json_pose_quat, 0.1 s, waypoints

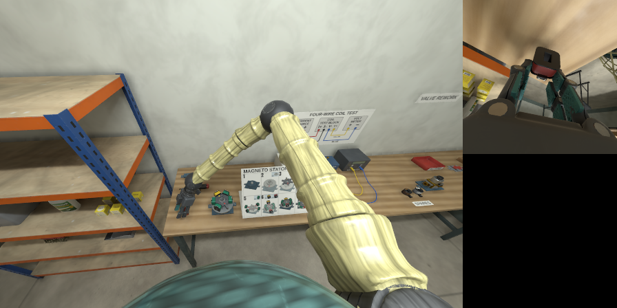R 611 169 74, -12 45 -89, -97 -26 0, 39. Base. Camera 133 -17 879, 73 -15 -66, -21 -98 0
{"arm": {"position": [0.611, 0.169, 0.074], "rotation": [0.147, -0.770, 0.591, 0.189], "gripper": 0.039}, "base": [0.000, 0.000, 0.000]}

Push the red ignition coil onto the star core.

{"arm": {"position": [0.596, 0.119, 0.149], "rotation": [0.104, -0.867, 0.458, 0.164], "gripper": 0.029}}
